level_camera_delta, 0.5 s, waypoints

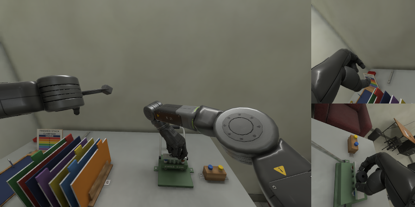R 89 382 365, 0 100 -1, 84 -1 -55, 32, tips 15 22 125, 24 69 126, 6 70 125, -10 40 66, -21 39 59. L -322 161 383, -37 82 43, 53 57 -63, 18, tips 15 -24 125, 15 -69 126, 6 -44 74, -10 -40 66, -22 -39 60. Base. Camera 491, 0 35 94, 100 0 0

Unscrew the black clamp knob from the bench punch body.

R500499500500488500476t505542482i497477492m500480491r500500498l500500497 L500500500t500500500i499499500m500500500r500500500l500500500 B500500500
